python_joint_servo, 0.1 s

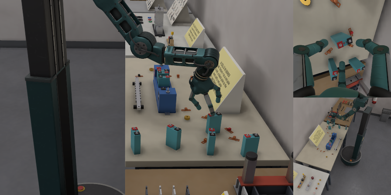R joints 6 32 60 18 -111 9, 572 13 134, 37 16 -92, 90 -31 30, 79, tips 0 -48 153, 41 24 153, -41 24 153. Torso joints 829. Base. Camera 495 -1419 856, -12 89 -44, 99 15 3
arm.servo_j([0.100, 0.559, 1.045, 0.321, -1.938, 0.161])
arm.gripper.move(0.079)
arm.move_thumb(0.000, -0.048, 0.153)
arm.move_index(0.041, 0.024, 0.153)
arm.move_middle(-0.041, 0.024, 0.153)
torso.move(0.829)
base.move(0.000, 0.000, 0.000)

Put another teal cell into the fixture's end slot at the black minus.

arm.servo_j([0.171, 0.626, 0.931, 0.450, -1.903, 0.512])
arm.move_middle(-0.042, 0.024, 0.153)
